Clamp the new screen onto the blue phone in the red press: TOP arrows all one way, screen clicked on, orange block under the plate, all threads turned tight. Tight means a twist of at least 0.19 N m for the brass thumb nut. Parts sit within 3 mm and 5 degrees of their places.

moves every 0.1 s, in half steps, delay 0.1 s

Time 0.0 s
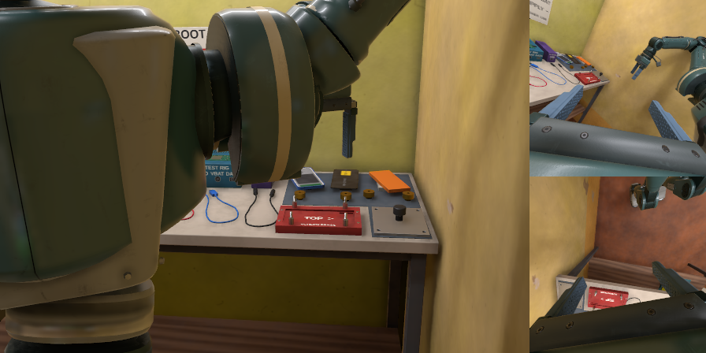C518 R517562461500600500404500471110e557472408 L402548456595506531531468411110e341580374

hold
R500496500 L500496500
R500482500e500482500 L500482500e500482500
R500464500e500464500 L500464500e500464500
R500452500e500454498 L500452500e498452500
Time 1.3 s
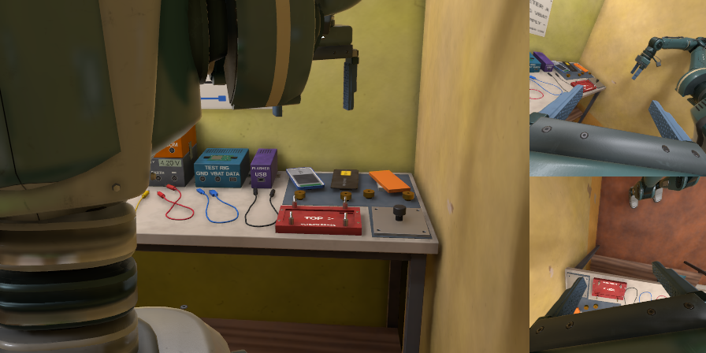C518 R517541462500600500404500471110e557451409 L402527456595506531531468411110e341560374

R500500500
hold
hold
hold
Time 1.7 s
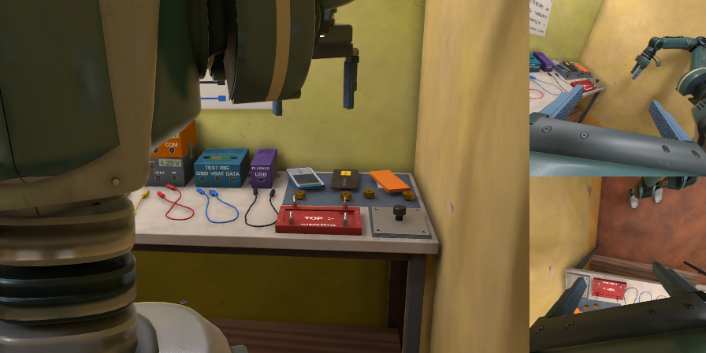C518 R517541461500600500404500471110e557452408 L402527456595506531531468411110e341560374

L502498500
L507494496502504501500e488488503
L517490492504508501500e474474504
L522488489506512501500e460460505
L525490486506514501500e452450505
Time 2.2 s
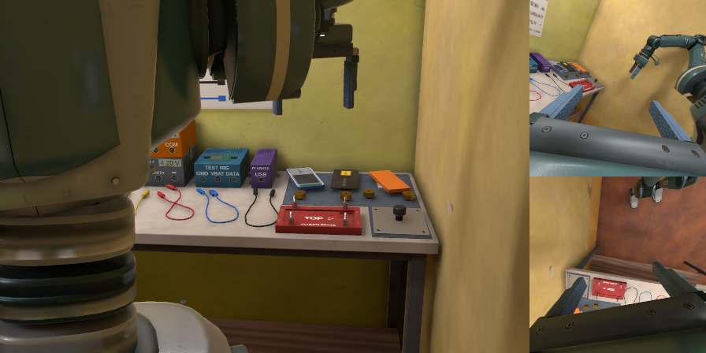C518 R517541462500600500404500471110e557451408 L405526455596506527528470409110e336555375

L520494487504512501500e447438502
L510500489500506500500e447432494
L498508492496500499500e450430487
L489514497494496499500e455432484
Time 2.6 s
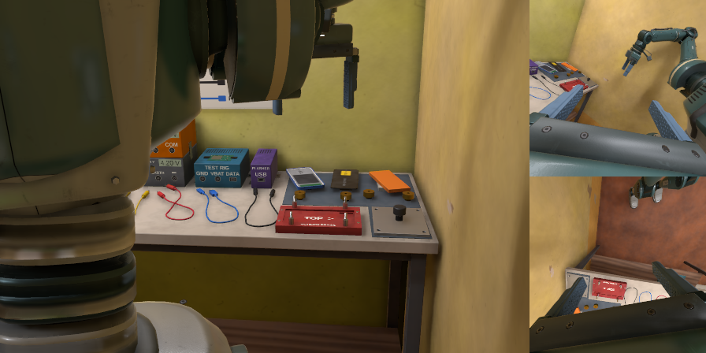C518 R517541462500600500404500471110e557451409 L409525452598506521521471407110e326541374

L482516502494492499500e463438482
L479514505494490501500e473450482
L481512505496490501500e482464486
L486508503498494500500e489478490
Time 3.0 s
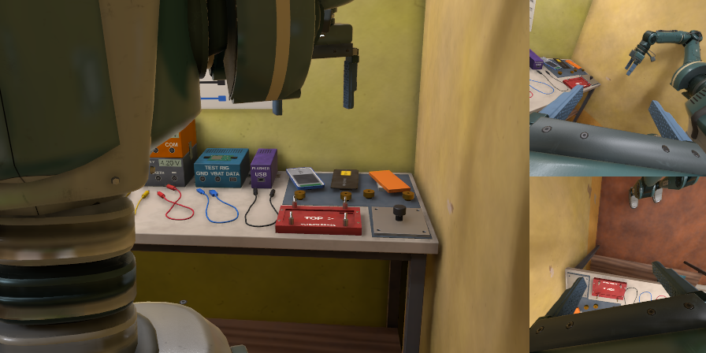C518 R517541462500600500404500471110e557451408 L406528452597507525526467409110e320532371

hold
hold
hold
R499500496
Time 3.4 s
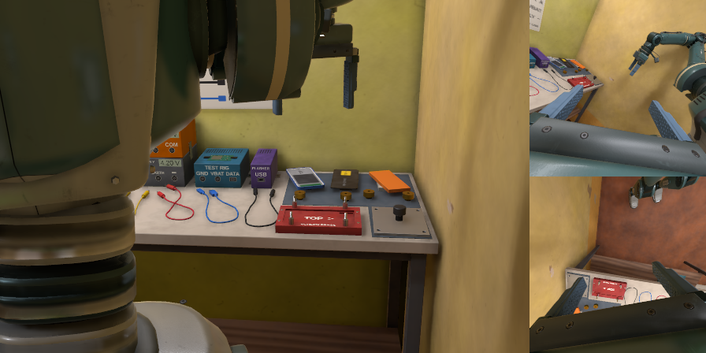C518 R517541462500600500404500471110e557451408 L404529453596507527528467410110e319529370

R492498477496500499500
R481494439485500499500
R474490401477498497500e503496470
R478488392476496495500e506498466
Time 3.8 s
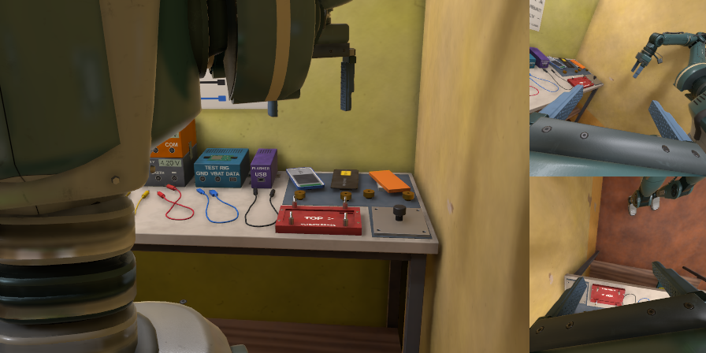C518 R514541453500600494404498471110e557450407 L404529453596507527528467410110e319530370

R487492419483498496500e504498474
R495496462
R500500490496500499500
hold
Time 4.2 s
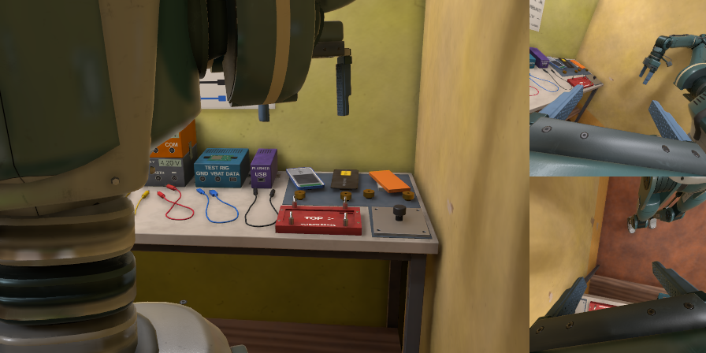C518 R512539439503599484405498470110e558450401 L404529453596507527528467410110e319530370

R500500500
hold
B501500497
B503501491
B505502484
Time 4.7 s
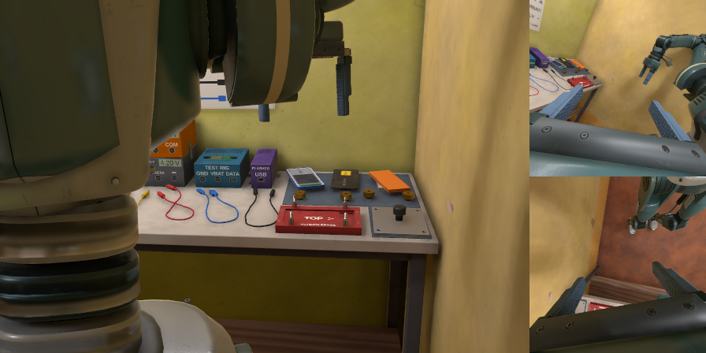C518 R512539439503599483405498470110e558450401 L404529453596507527528467410110e319530372

B508503477
B510504470
B512504464
B514505458
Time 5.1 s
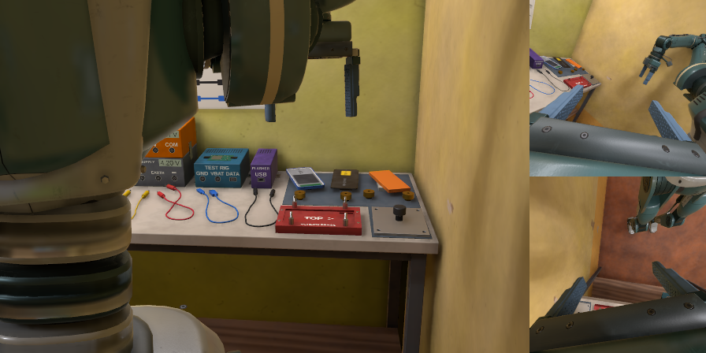C518 R515539437502599483403498477110e558450395 L409529459598507520521467408110e318530386

B516505452
B518506446
B520506441
B521507437
